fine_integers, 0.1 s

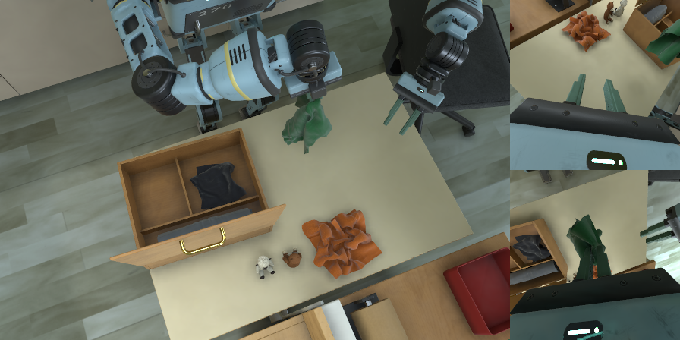R 480 66 1116, 0 20 -98, 5 98 20, 9. L 564 272 977, 41 -61 -68, -82 -58 3, 35. Base. Camera 902 -242 2017, -31 13 -94, 35 94 1
47992,6555,111563,-749,-31210,-3206,869,56368,27202,97668,22836,-11657,9839,3461,0,0,0

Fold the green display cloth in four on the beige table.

47813,8962,113562,-742,-31236,-3242,444,53857,26208,99487,21456,-12256,10473,3461,12,1,0
